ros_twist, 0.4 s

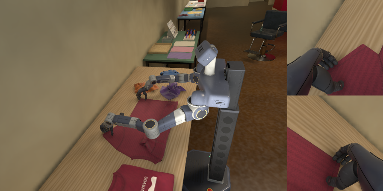R 604 -229 838, 0 0 -100, 100 1 0, 46, tips 15 16 125, 21 77 125, 4 78 125, -13 77 122, -28 79 110. L 710 253 839, 0 0 -100, -84 54 0, 46, tips 15 -16 125, 21 -77 126, 4 -77 125, -12 -78 122, -27 -80 109. Base. Camera 70 1124 1801, 30 -79 -54, -95 -30 -9

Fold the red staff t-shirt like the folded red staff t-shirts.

right_twist: {linear: {x: -0.001, y: -0.001, z: -0.013}, angular: {x: 0.00, y: 0.00, z: 0.00}}
right_gripper: {position: 0.046}
right_thumb: {thumb_x: 0.000, thumb_y: 0.000, thumb_z: 0.000}
right_index: {index_x: 0.000, index_y: 0.000, index_z: 0.000}
right_middle: {middle_x: 0.000, middle_y: 0.000, middle_z: 0.000}
right_ring: {ring_x: 0.000, ring_y: 0.000, ring_z: 0.000}
right_little: {little_x: 0.000, little_y: 0.000, little_z: 0.000}
left_twist: {linear: {x: -0.001, y: 0.001, z: -0.012}, angular: {x: 0.00, y: 0.00, z: 0.00}}
left_gripper: {position: 0.046}
left_thumb: {thumb_x: 0.000, thumb_y: 0.000, thumb_z: 0.000}
left_index: {index_x: 0.000, index_y: 0.000, index_z: 0.000}
left_middle: {middle_x: 0.000, middle_y: 0.000, middle_z: 0.000}
left_ring: {ring_x: 0.000, ring_y: 0.000, ring_z: 0.000}
left_little: {little_x: 0.000, little_y: 0.000, little_z: 0.000}
cmd_vel: {linear: {x: 0.000, y: 0.000}, angular: {z: 0.000}}
